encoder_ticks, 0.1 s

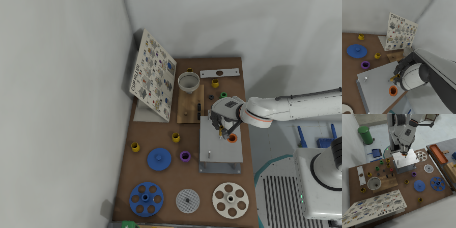R joints 1 -11 120 -52 62 54, 526 -97 223, -1 2 -100, 59 -81 -2, 7, tips 22 53 176, 33 81 178, 8 81 178, -15 61 80, -31 59 72. Torso joints 376. Base. Camera 596 445 1173, 13 -53 -84, -99 -8 -10
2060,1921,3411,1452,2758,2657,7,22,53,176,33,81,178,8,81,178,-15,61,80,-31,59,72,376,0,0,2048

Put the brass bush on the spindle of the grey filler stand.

2061,1923,3419,1450,2748,2667,0,23,63,173,32,76,176,8,76,175,-15,60,80,-31,59,72,376,0,0,2048
